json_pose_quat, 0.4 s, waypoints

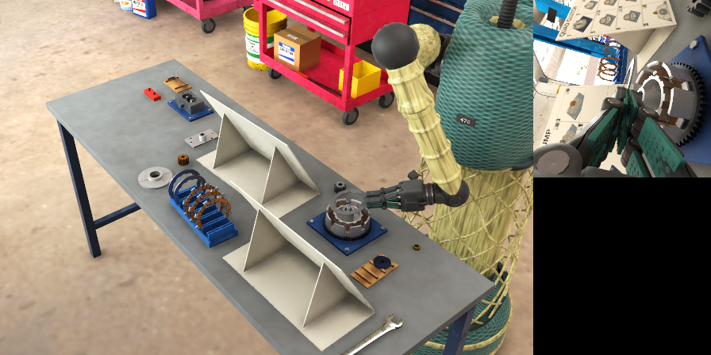R 549 -103 119, 52 -83 -21, -11 18 -98, 1. Camera 1828 531 1301, -61 -49 -62, -62 78 -1
{"arm": {"position": [0.549, -0.103, 0.119], "rotation": [0.173, -0.214, 0.749, -0.603], "gripper": 0.001}}

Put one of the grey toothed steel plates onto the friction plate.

{"arm": {"position": [0.550, -0.104, 0.097], "rotation": [0.170, -0.214, 0.753, -0.599], "gripper": 0.000}}
